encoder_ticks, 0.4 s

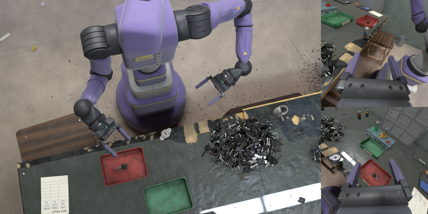R joints 3 4 27 136 57 -83 120, 358 -167 198, 79 51 -34, 61 -69 39, 68. L joints -39 54 12 112 -44 55 -101, 228 176 102, 34 -91 -24, -93 -37 8, 68. Torso joints 356. Camera 496 -64 1363, -20 5 -98, 22 97 1
2084,2092,2354,3598,2699,1108,3419,68,1607,2657,2186,3325,1551,2679,903,68,356

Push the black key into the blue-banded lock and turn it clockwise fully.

2127,2187,2320,3488,2808,1076,3261,68,1607,2657,2186,3325,1551,2679,903,68,356
